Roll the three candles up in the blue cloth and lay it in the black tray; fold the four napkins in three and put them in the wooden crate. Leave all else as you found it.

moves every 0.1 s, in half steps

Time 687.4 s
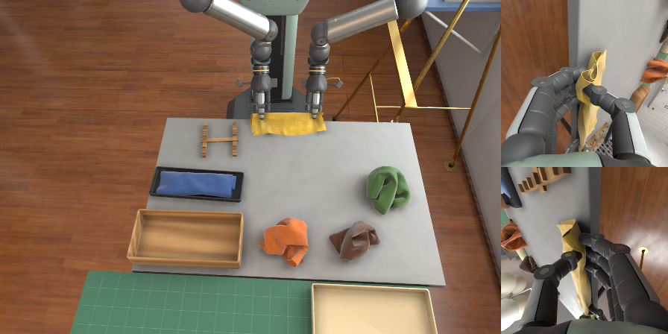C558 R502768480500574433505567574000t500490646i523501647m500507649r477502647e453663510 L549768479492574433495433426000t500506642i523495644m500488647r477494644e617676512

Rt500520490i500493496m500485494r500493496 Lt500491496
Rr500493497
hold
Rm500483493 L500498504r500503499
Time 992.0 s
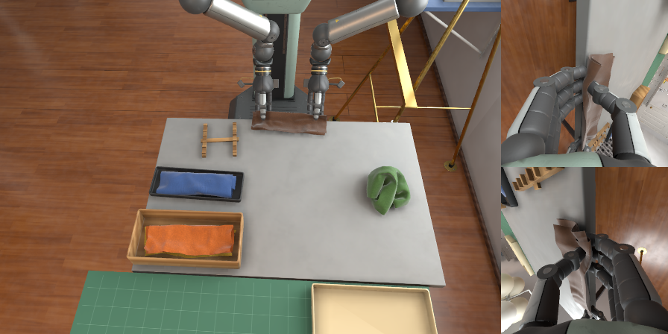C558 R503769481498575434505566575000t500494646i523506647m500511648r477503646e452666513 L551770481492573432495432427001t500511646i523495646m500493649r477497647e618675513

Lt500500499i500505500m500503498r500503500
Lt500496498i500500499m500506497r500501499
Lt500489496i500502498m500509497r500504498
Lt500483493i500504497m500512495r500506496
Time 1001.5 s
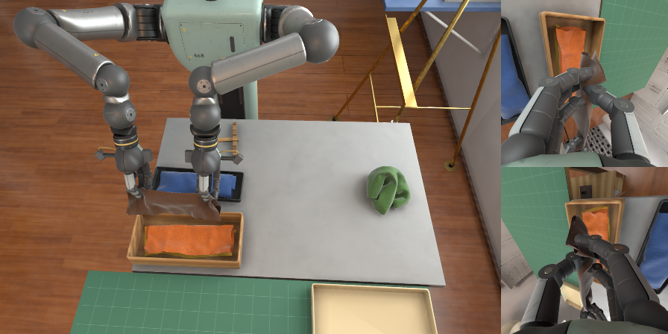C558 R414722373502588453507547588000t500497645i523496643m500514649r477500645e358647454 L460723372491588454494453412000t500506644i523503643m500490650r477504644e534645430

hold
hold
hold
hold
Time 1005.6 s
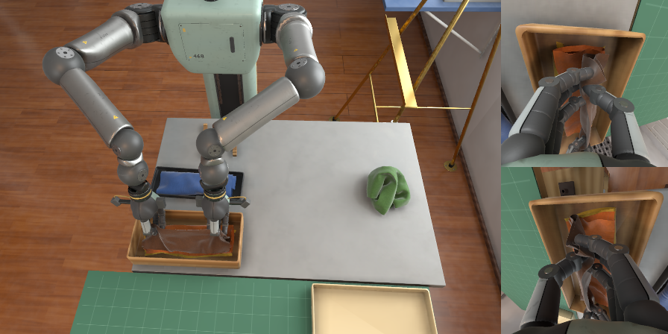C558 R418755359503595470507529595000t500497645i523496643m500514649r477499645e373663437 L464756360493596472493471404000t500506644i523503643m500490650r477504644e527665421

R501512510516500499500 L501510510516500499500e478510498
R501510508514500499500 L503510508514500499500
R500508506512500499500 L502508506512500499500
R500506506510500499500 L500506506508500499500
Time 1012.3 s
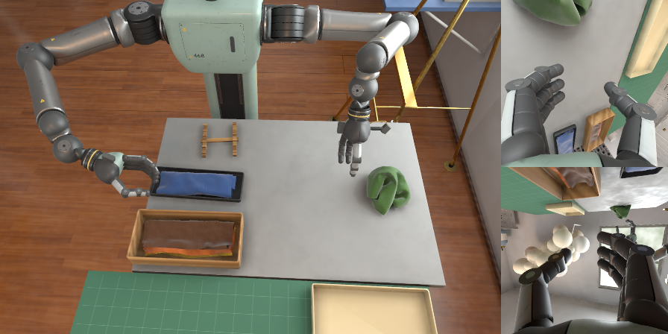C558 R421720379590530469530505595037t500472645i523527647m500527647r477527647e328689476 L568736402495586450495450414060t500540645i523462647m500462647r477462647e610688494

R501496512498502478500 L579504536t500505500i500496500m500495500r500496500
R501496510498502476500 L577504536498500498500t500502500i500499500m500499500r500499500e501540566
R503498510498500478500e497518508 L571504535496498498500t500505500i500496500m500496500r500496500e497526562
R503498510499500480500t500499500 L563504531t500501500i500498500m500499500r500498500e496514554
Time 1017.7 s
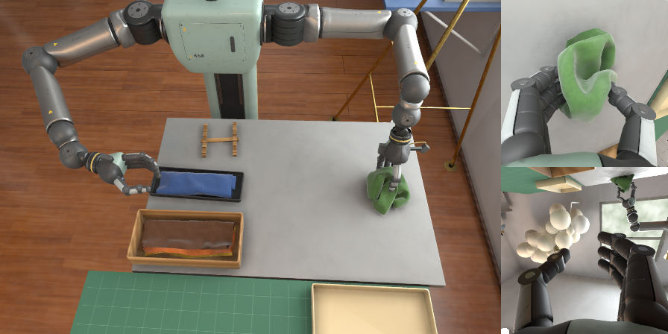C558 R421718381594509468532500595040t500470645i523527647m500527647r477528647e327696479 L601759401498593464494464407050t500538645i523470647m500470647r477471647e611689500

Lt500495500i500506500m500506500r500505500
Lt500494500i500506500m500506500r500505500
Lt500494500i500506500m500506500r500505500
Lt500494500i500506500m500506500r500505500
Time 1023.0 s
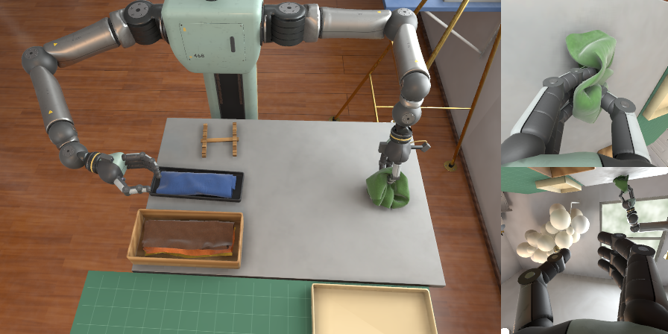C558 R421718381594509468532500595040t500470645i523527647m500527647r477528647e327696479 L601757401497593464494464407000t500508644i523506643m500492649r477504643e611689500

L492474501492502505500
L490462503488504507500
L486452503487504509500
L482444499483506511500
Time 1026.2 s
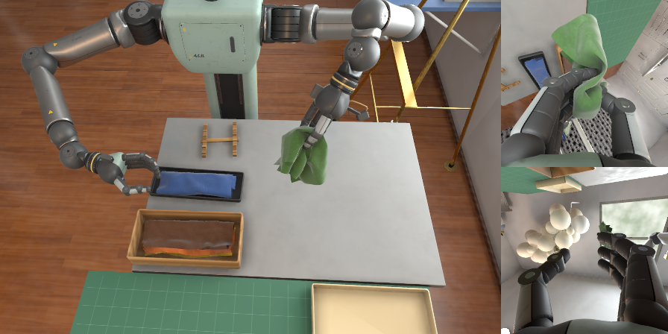C558 R421718382594509468532500595040t500470645i523527647m500527647r477528647e327696479 L525683385451575455494446416000t500508644i523507643m500492649r477504643e600665470

L441472488504502504500e470458468
L441474488504500502500e468458470
L441476488e464456471
L439476488504500500500e461460467
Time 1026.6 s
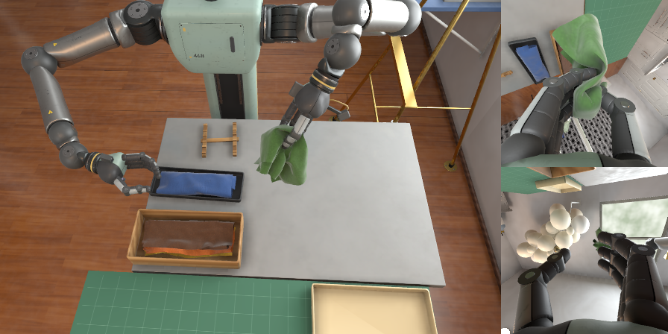C558 R421718381594509468532500595040t500470645i523527647m500527647r477528647e327696479 L512678382451576458494449414000t500508644i523507643m500492649r477504643e593655464

L439480488e457464463
L439482486504500500500
L439482486504500500500
L437482487504500502500
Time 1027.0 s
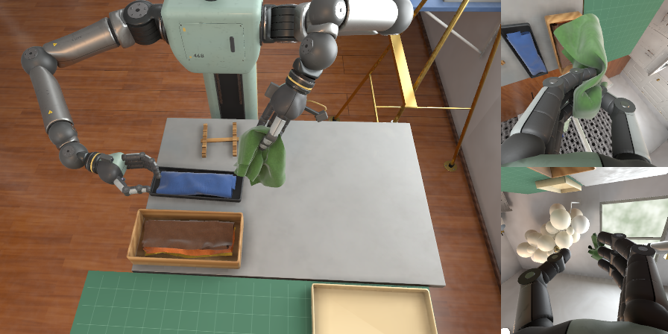C558 R421719381594509468532500595040t500470645i523527647m500527647r477528647e327696480 L499674379451578461494452412000t500508644i523507643m500492649r477504643e584648456

L439482486504500502500
L443484488504500500500
L451486490
L461488493502500500500
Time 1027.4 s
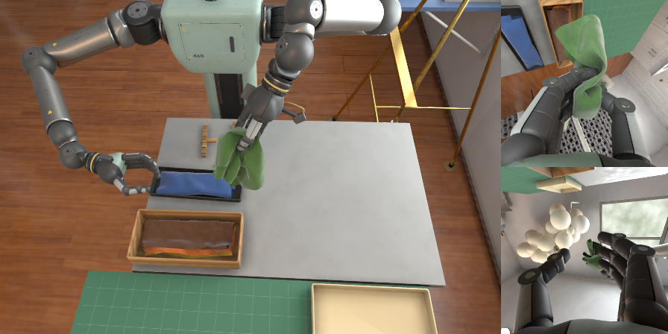C558 R421719381594509468532500595040t500470645i523527647m500527647r477528647e327696480 L487671376451579463494455411000t500508644i523507643m500492650r477504643e574643450

L474490496
hold
L498498502
hold
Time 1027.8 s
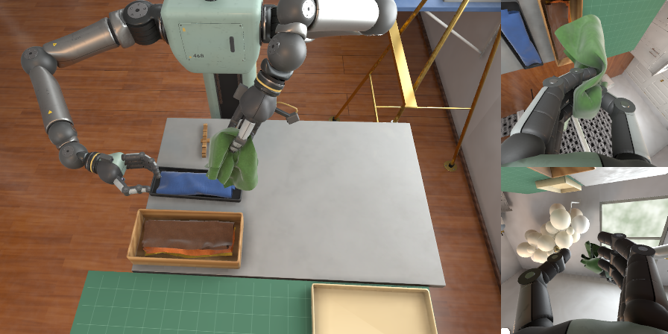C558 R421718382594509468532500595040t500470645i523527647m500527647r477528647e327696480 L484671375451579464494455411000t500508644i523507643m500492650r477504643e570641448

hold
hold
hold
L504498504
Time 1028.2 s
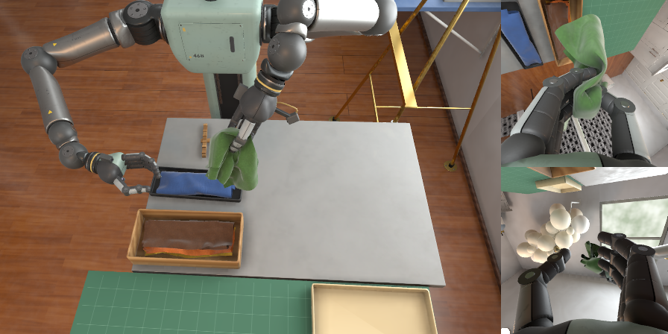C558 R421719381594509468532500595040t500470645i523527647m500527647r477528647e327696480 L484671375451579464494455411000t500508644i523507643m500492650r477504643e570642448

L506498504502500500500
hold
hold
hold
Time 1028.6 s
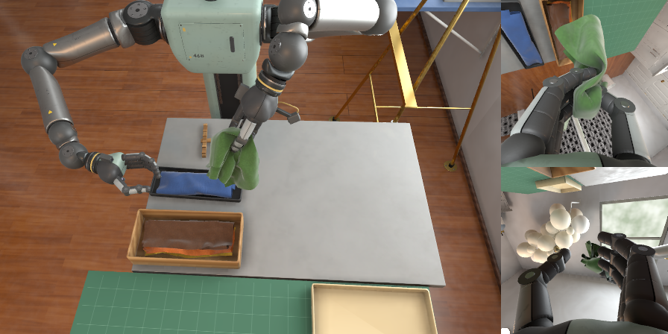C558 R421719381594509468532500595040t500470645i523527647m500527647r477528647e327696480 L485671375451580465494456410000t500508644i523507643m500492650r477504643e570641448

hold
hold
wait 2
B496502500
B489505500
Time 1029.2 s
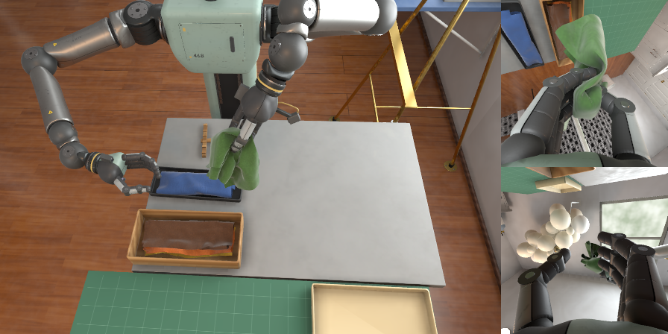C558 R421719382594509468532499595040t500470645i523527647m500527647r477528647e327696480 L485671376451580465494457410000t500508644i523507643m500492650r477504643e571641449

B480510500
B472515500
B463519499
B456522499
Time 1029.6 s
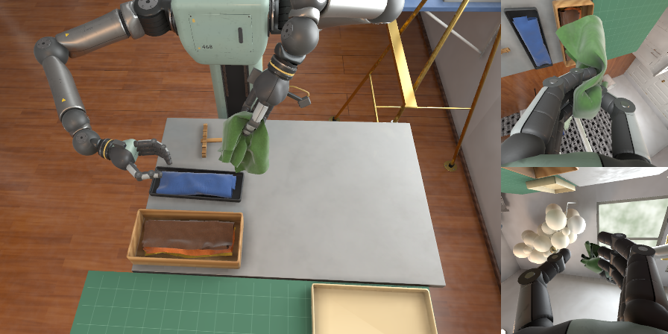C558 R429719395594509468532500595040t500470645i523527647m500527647r477528647e333696492 L493671389451580465494456410000t500508644i523507643m500492650r477504643e578641460

B451525500
B447528500
B443529499
B439531499
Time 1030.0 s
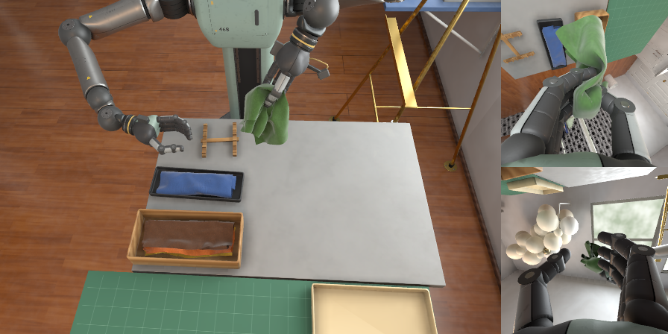C558 R443719418594509468532500595040t500470645i523527647m500527647r477528647e347696514 L506671412451580465493456410000t500508644i523507643m500492650r477504643e591641482

B439531499
B439531500
B442530500
B445528500
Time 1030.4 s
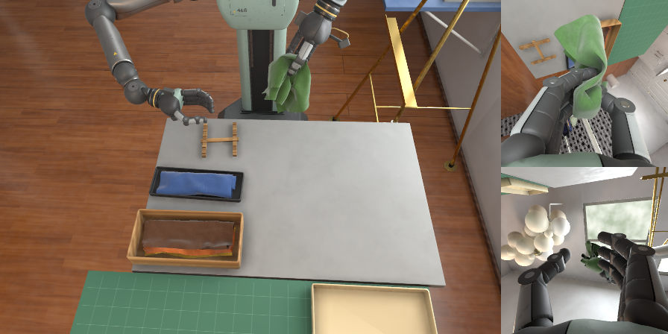C558 R458718444594509468532500595040t500470645i523527647m500527647r477528647e362696539 L522670438451580465493456410000t500508644i523507643m500492650r477504643e606641507

B450526499
B454523499
B461520499
B468516500
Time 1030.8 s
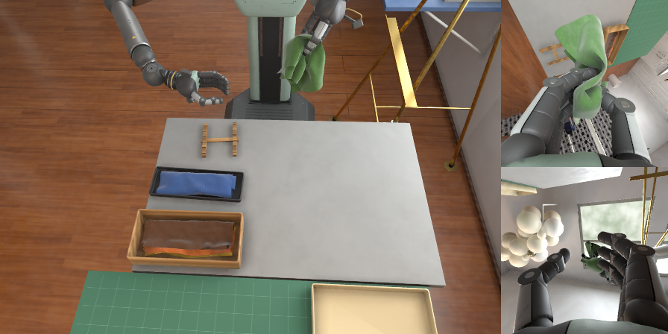C558 R469718462594509468533500595040t500470645i523527647m500528647r477528647e374696559 L533670456450579465493456410000t500508644i523507643m500492650r477504643e617641526

L498500500 B477512500
B486507500
B494503500
hold
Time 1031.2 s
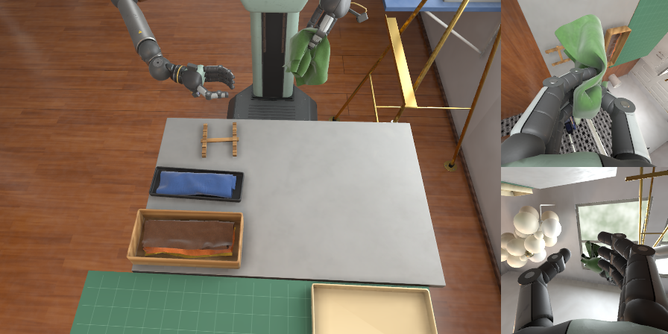C558 R472719467594509468533500595040t500470645i523527647m500528647r477528647e378696565 L536671460451580465493456410000t500508644i523507643m500492650r477504643e621641532

hold
hold
hold
hold
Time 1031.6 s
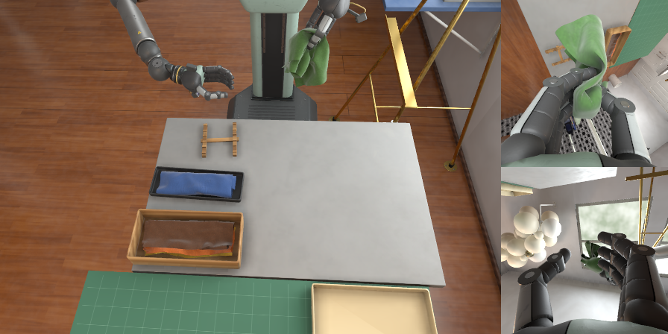C558 R472718467594509468532500595040t500470645i523527647m500528647r477528647e378696565 L535671460451580465493456410000t500508644i523507643m500492650r477504643e622641532

hold
hold
hold
hold
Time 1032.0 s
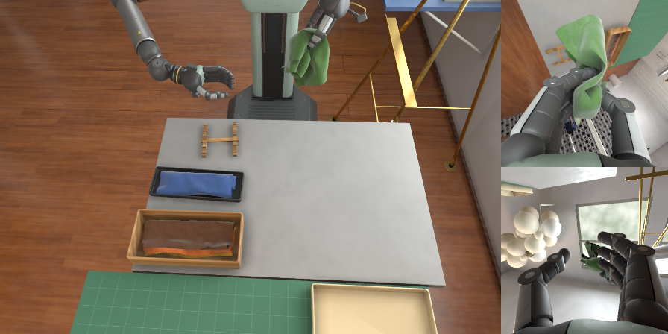C558 R472719467594509468532500595040t500470645i523527647m500528647r477528647e378696565 L535671460451580465493456410000t500508644i523507643m500492650r477504643e622641532

R506496504 L502498504498504498500
R510494503498500498500 L502498504496508496500e498492506
R516492501498500496500 L502500502492512495500e501486512
R518490501500500494500 L500502502489516493500
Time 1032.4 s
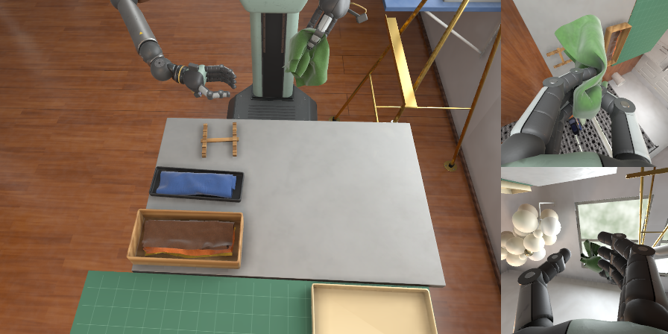C558 R474717467594507468532500595040t500470645i523527647m500528647r477528647e378696565 L535671460451580465485453413000t500508644i523507643m500492650r477504643e622640534

R522488500497500492500 L502502504489518493500
R526488500497500492500 L502504502487520491500
R526488498497500492500 L502502502485522491500
R526486498497498492500i500501500m500501500 L500502502487522491500
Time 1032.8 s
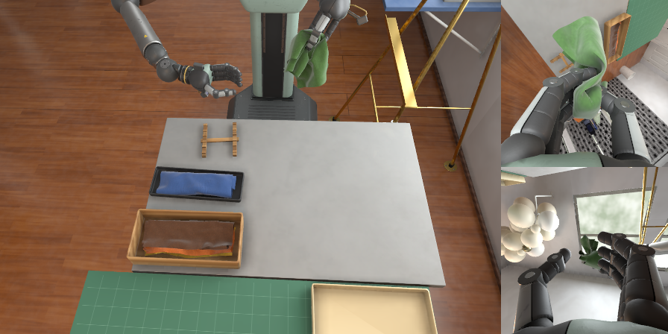C558 R479715466595501468532500595040t500470645i523527647m500528647r477528647e380698562 L535672460450579465469446422000t500508644i523507643m500492650r477504643e622639535

R526488500497498492500 L502502504487520491500
R526488500497500492500 L500502502487520491500
R524488500498500494500 L502502502487520491500
R526488500498500494500 L502502502485522489500
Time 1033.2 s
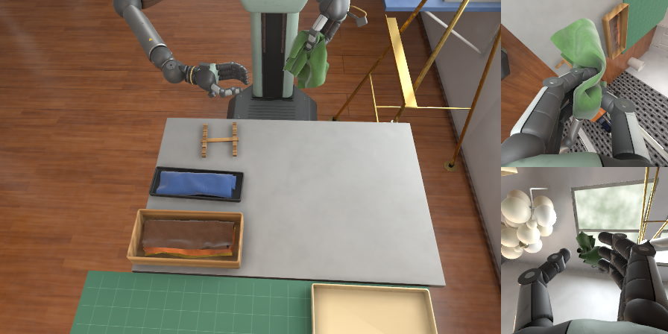C558 R485713465595496469531500595040t500470645i523528647m500528647r477528647e381701559 L535673460451580465454442433000t500508644i523507643m500492650r477504643e623639535

R524488500497500492500 L502502502485522489500
R524488500497500492500 L500502504487520491500
R526488500497500492500 L500502504487520491500
R526488500497500492500t500499500r500501500 L500504502487522491500
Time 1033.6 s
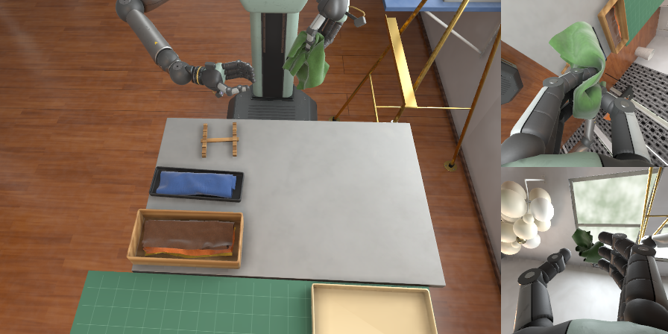C558 R490710465594489469531499595040t500470645i523528647m500528647r477528647e383703557 L535674460451579465440439448000t500508644i523507643m500492650r477504643e623639536

R524488500497500492500 L502504502487522491500
R526486500497500492500 L502502502487520491500
R526488500497500492500 L500502502487520491500
R526488502497500492500 L500502504487522491500
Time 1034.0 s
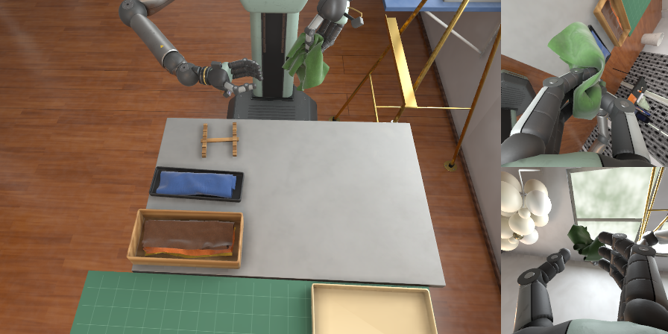C558 R496708464594483469531499595041t500470645i523528647m500528647r477529647e386706553 L535675460450580465429440464000t500507644i523507643m500492650r477504643e623639536

R524488500497500492500 L500502504487522489500e496492504
R524488500498498494500 L502502502487520489500
R522488500498498494500 L500500502487518491500
R520490500498500494500 L500502502489518493500
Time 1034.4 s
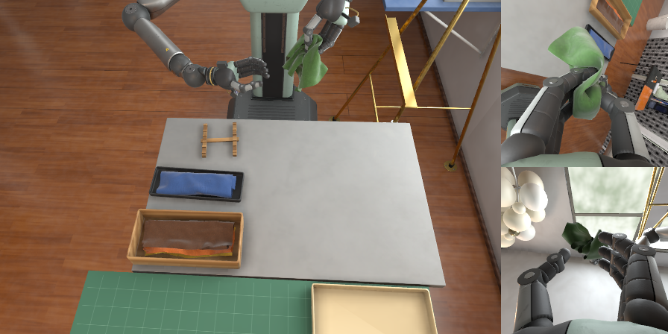C558 R500705464593478471530500595041t500470645i523528647m500528647r477529647e389708550 L535675460451580465420443481000t500507644i523507643m500492650r477504643e623637537

R516492501498500494500 L500502502492514495500
R512494501 L502500502494510496500
hold
L500498504
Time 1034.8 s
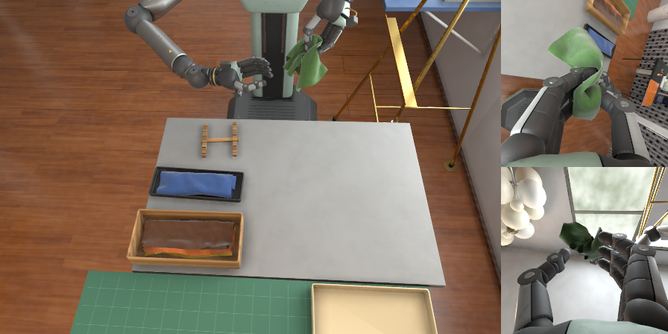C558 R502705464593476471530500595041t500470645i523528647m500528647r477529647e390710549 L536676460450580465418444488000t500507644i523507643m500492650r477504643e624638537

hold
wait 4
R504496502502498498500e505498492
R508496503508494497500t500501500e507498489
R510496503512490495500e509504489
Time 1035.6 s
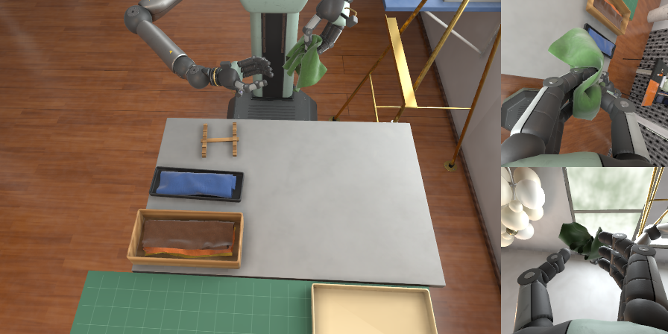C558 R503704464593476472528497596041t500470645i523528647m500528647r477529647e391709548 L535676460450580465418444488000t500507644i523507643m500492650r477504643e624638537

R512496503516488495500i500499500m500499500r500499500e513508487
R516494503517486493500e515508485
R518494503519484492500t500501500r500498500
R518494505519484492500
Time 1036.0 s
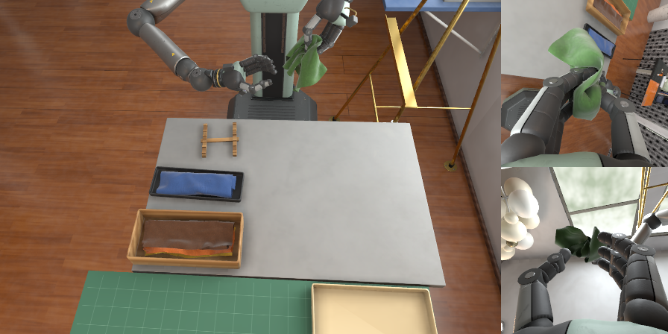C558 R506704464594474479517483597040t500470645i523528647m500528647r477528647e394710545 L535676460451580465418444488000t500507644i523507643m500492650r477504643e624638537

R516494505519484492500t500502500i500499500m500498500
R516492505521484492500r500499500
R518494503521484492500t500502500i500498500r500499500
R518494503519484492500r500499500
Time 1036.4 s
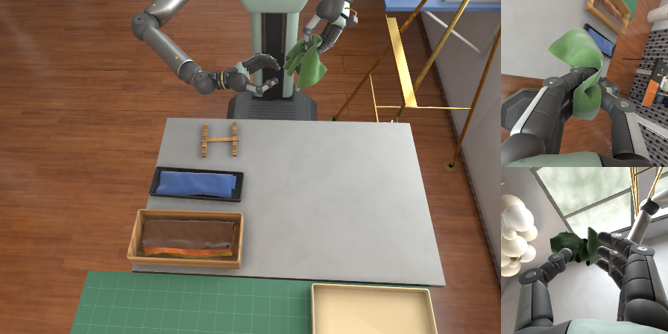C558 R510702465595471486504467594036t500472645i523527647m500526647r477526647e397713542 L535676460451580465418444488000t500507644i523507643m500492650r477504643e624638537

R518494503519484492500m500499500
R522492502517486493500r500499500
R526490502512490495500
R530488502506494498500
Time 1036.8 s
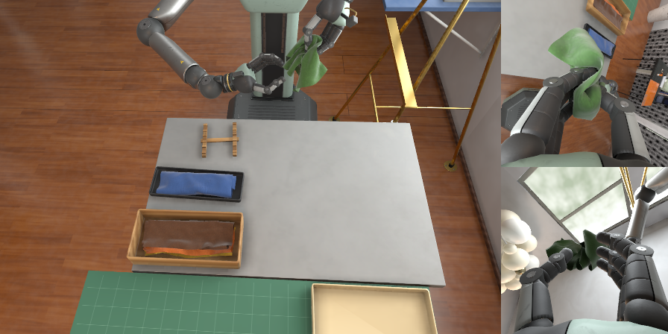C558 R515701465594468492493456590035t500473645i523525647m500525647r477525647e402716538 L536676460451580465418444488000t500507644i523507643m500492650r477504643e624638537

R534486501
R534486499
R530488500
R522490500
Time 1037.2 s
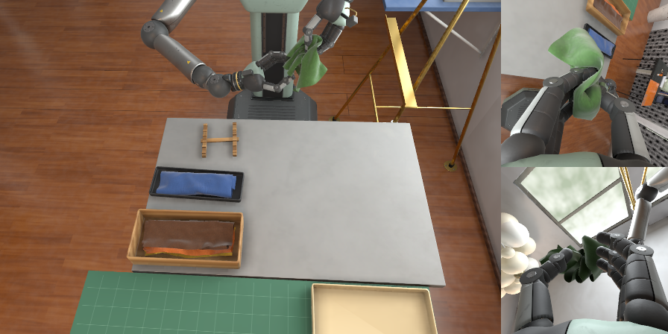C558 R522699464594467492492455589035t500473645i523525647m500525647r477525647e406716535 L536676460450580465418444488000t500507644i523507643m500492650r477504643e624638537

R514492503
R506494502
hold
hold
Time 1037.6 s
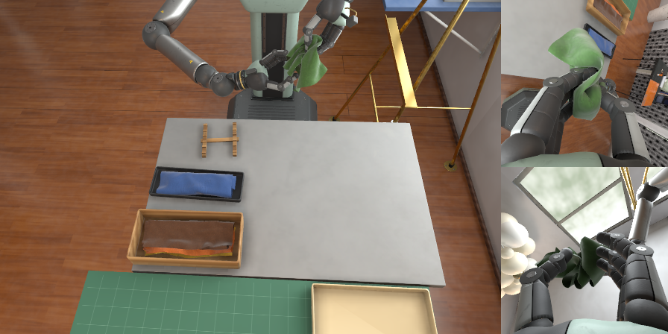C558 R524698464594467492492455589035t500473645i523525647m500525647r477525647e407716534 L536676460450580465418444488000t500507644i523507643m500492650r477504643e624638537

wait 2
Rt500504500i500496500m500496500r500496500
Rt500506500i500494500m500494500r500495500
Rr500495500
Rt500506500i500494500m500494500r500495500
Rt500506500i500494500m500494500r500495500
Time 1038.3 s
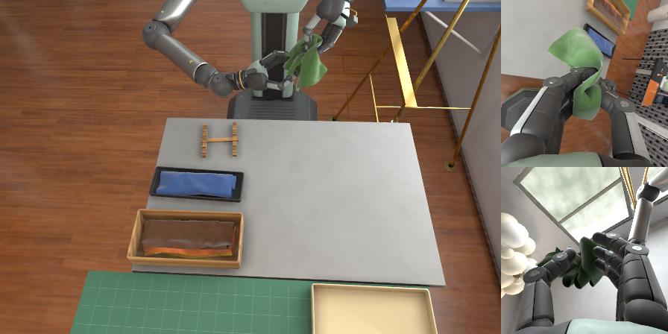C558 R524698464594467492492455589025t500478645i523520647m500520647r477521647e407716534 L536676460450580465418444488000t500507644i523507643m500492650r477504643e624638537

Rt500506500i500494500m500494500r500495500
Rt500506500i500494500m500494500r500495500
Rt500506500i500494500m500494500r500495500
Rt500506500i500494500m500494500r500495500
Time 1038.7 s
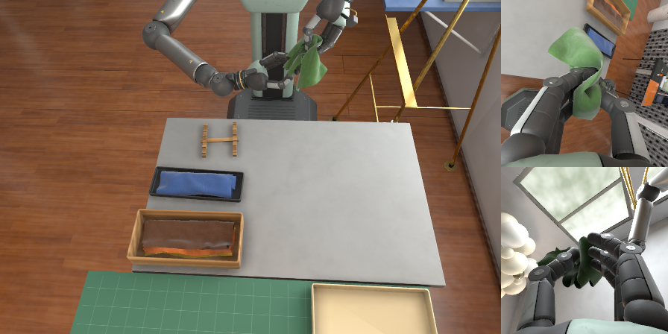C558 R524698464594467492492455589009t500485645i523512647m500512647r477514647e407716534 L536676460450580465418444488000t500507644i523507643m500492650r477504643e624638537

Rt500506500i500494500m500494500r500495500
Rt500506500i500494500m500494500r500494500
Rt500506500i500494500m500494500r500494500
Rt500506500i500494500m500493500r500494500
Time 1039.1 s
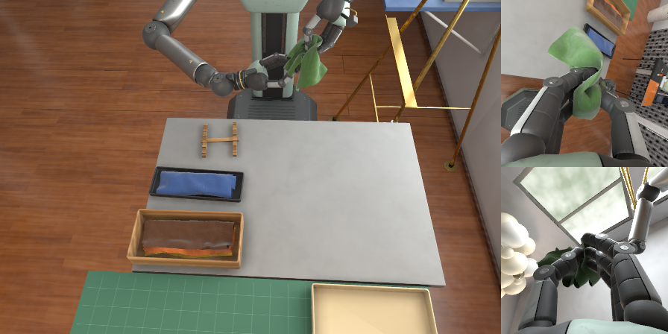C558 R524698464594467492492455589000t500490646i523506647m500507648r477508647e407716534 L536676460450580465418444488000t500507644i523507643m500492650r477504643e624638537

Rt500507499i500494499r500494499
Rt500503498m500496498r500494499
Rt500508497m500492497r500497499
Rt500514494i500495498m500488495r500496498
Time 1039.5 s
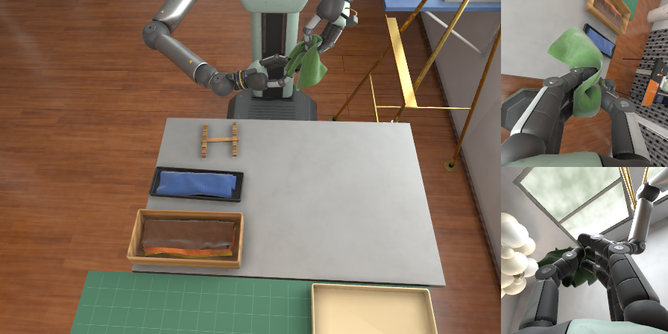C558 R524698464594467492492455589000t500491646i523501647m500507649r477502646e407716534 L536676460450580465418444488000t500507644i523507643m500492650r477504643e624638537

Rt500519491i500493497m500485494r500494497
Rt500519490i500493496r500494497
Rm500484493
hold
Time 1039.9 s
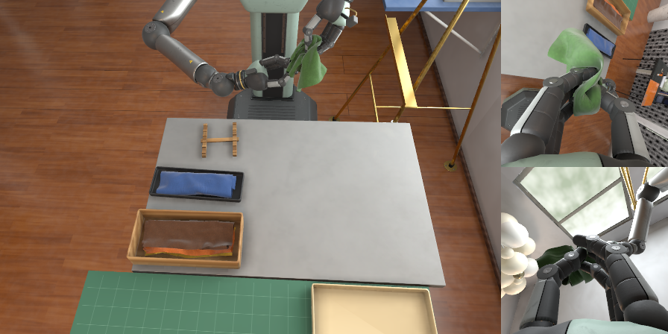C558 R524698464594467492492455589000t500495645i523493643m500508650r477497644e407716534 L536676460450580465418444488000t500507644i523507643m500492650r477504643e624638537

Ri500499500
hold
hold
hold
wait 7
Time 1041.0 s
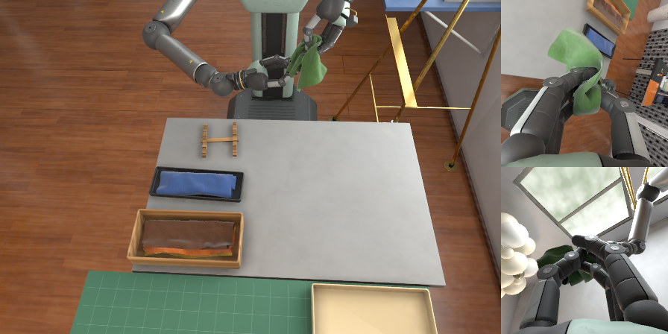C558 R524698464594467492492455589000t500495645i523492643m500509649r477496643e407716534 L536676460450580465418444488000t500507644i523507643m500492650r477504643e624638537

R498496502498500504500 L502498502502498502500
R496494502495502508500 L502498502504496504500
R494492500491502513500 L504500502506492506500
R492490499487500517500 L506500504511490507500
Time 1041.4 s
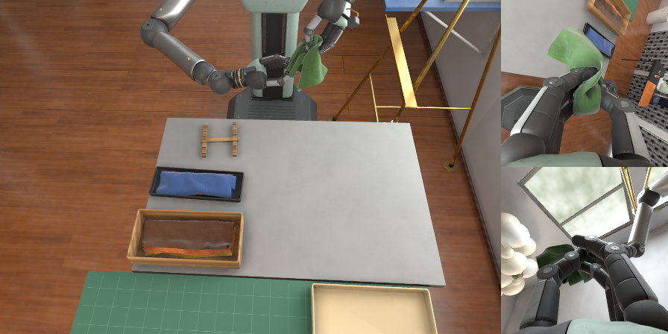C558 R524697464596472492495458591000t500495645i523492643m500509649r477496643e406712534 L536676460450579466420442484000t500507644i523507643m500492650r477504643e624638537

R492488499486500521500 L508498501513488509500
R490486499486502523500 L510498501513486511500
R490484499486502525500 L508500501513486511500
R490482501484500525500e492436495 L508500501513486511500
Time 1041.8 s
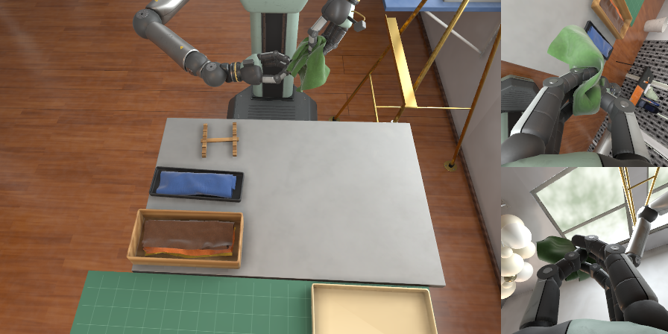C558 R522695463599488494502467595000t500495645i523492643m500509649r477496643e403701533 L538676460447579469427439470000t500507644i523507643m500492650r477504643e626640537

R490480499484500525500e494438496 L508500501515486511500
R490480497484500525500e498440496 L508500501515486511500
R492478497484500523500e500440496 L508500501513486511500
R494476498486502523500 L510498501513486511500
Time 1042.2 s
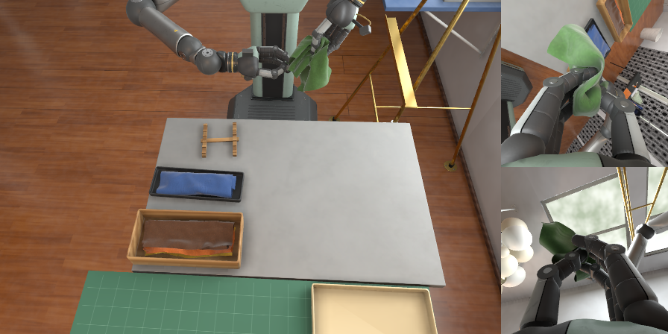C558 R520691462600505494507480598000t500496645i523492643m500509650r477496643e401688533 L540676460444578471435437456000t500507644i523507643m500492650r477504643e627643536

R494476498486502525500 L510500503515486511500
R494476498484502525500 L508500503515486511500
R496476496484500523500 L508500501513486511500
R500474496486500523500 L508498501513486511500
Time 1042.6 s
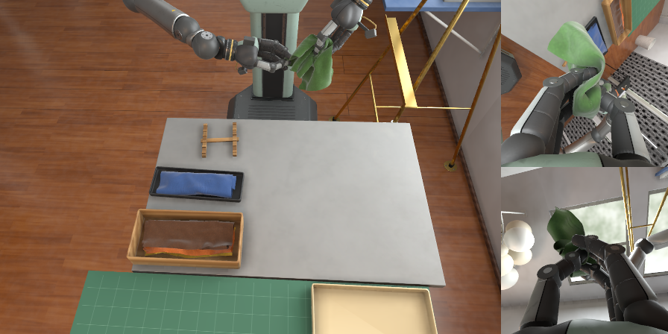C558 R518687461597522491510493599000t500496645i523492643m500509650r477496643e402676533 L542676460441576473446438443000t500507644i523507643m500492650r477504643e629645536

R502474496486502525500 L508500501513486511500
R502472498484502525500 L508502501513486509500
R502474500484502523500 L508500501513488509500
R502474498484502523500 L508498501515488511500
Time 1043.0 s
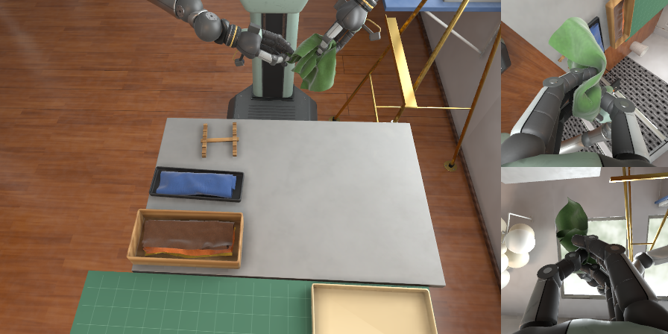C558 R519682460591538487512506599000t500496644i523492643m500509650r477496643e406663534 L544677459438574475457441432000t500507644i523507643m500492650r477504643e631648536

R504476498486500525500 L508500501515486511500
R506476498486500525500 L508500501513486511500
R508478499484502523500 L508500503513486511500
R508478499484502523500 L508500503513486511500
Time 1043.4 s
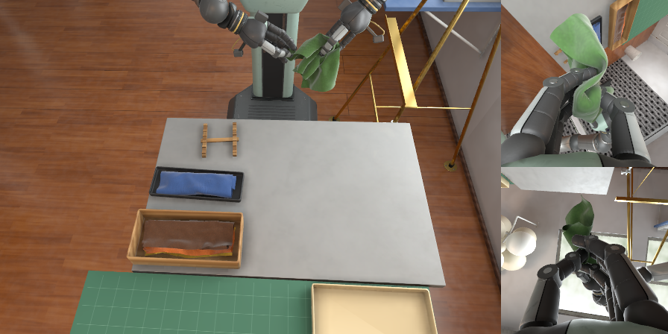C558 R520677459583552481510519598000t500496644i523492643m500510650r477495643e412651535 L546677459434571476469446422000t500507644i523507643m500492650r477504643e633651536

R508480499486502523500 L506500502513488509500
R508482499488502521500 L506498502511488509500
R506486500491500515500 L504498502509490507500
R504490502493500511500 L502500502506494504500
